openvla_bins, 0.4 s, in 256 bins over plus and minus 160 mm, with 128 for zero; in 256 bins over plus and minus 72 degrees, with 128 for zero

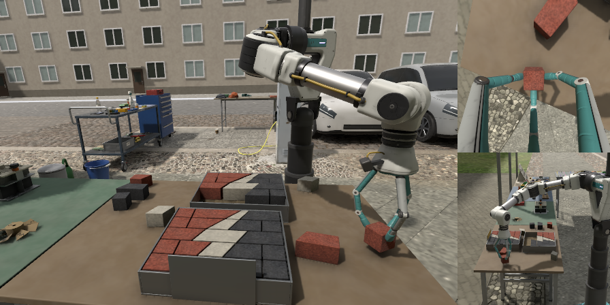R 359 177 577, 3 96 28, 17 -28 94, 41, tips 0 -30 198, 26 16 199, -17 10 199. Base. Camera 404, -2 -96 -28

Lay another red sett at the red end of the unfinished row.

92 95 139 128 132 129 38 128 128 128 128 127 127 127 129 129 128 128 128
